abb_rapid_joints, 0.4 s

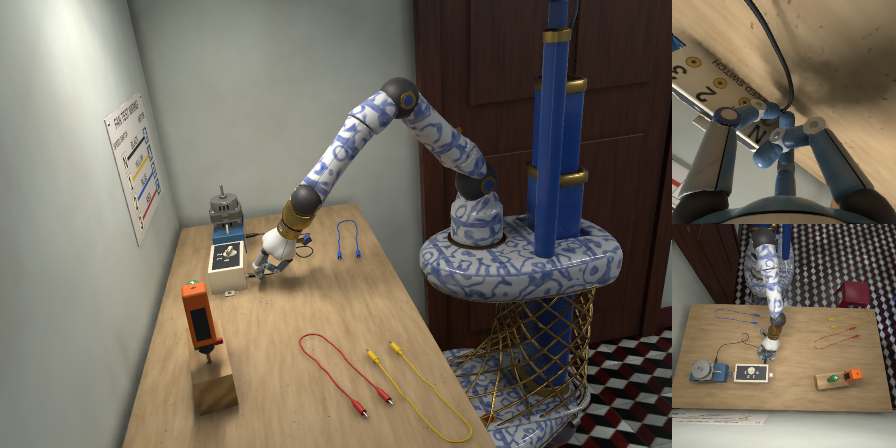R joints -14 35 0 99 -54 27 -36, 662 63 27, 54 -23 -81, 0 96 -28, 10, tips 0 -14 143, -18 -10 95, 0 4 141. Torso joints 413. Base. Camera 599 1304 664, -11 -92 -39, -98 15 -10
MoveAbsJ [-14.2,35.0,0.5,98.5,-53.6,26.9,-35.6], vmax, fine, tool0;
g_MoveTo 9.6;
Set_thumb [0.0,-14.0,142.6];
Set_index [-17.8,-10.0,95.0];
Set_middle [0.4,4.1,141.2];
Set_torso [412.7];
Set_base [0.0,0.0,0.0];

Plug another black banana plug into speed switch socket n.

MoveAbsJ [-14.2,35.3,0.6,98.3,-53.5,26.9,-35.7], vmax, fine, tool0;
g_MoveTo 12.2;
Set_thumb [0.0,9.5,129.3];
Set_index [-17.8,-9.9,95.6];
Set_middle [3.4,-12.2,133.4];
